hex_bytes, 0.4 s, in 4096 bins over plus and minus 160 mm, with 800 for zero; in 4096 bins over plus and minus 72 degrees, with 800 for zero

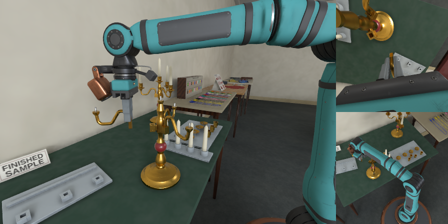R -127 156 473, 1 100 0, -5 0 -100, 10. Base. Camera 411, 0 28 96, 100 -1 0

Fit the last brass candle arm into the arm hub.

A626B87DD8037FF737FFE800800800
